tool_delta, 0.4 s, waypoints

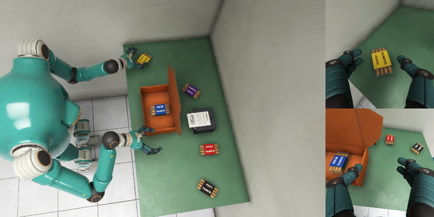R 21 1153 267, 78 61 15, 28 -12 -95, 81, tips 0 -50 146, 12 48 147, -12 48 147. L -67 1243 765, 56 57 60, 65 14 -75, 80, tips 0 49 145, 12 -48 147, -12 -48 147. Base. Camera 2116, 5 94 35, 100 -5 0

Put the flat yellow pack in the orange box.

R500500500500500500501t500500500i500500500m500500500 L475506543499500501493t500494500i500504500m500503500 B500500500
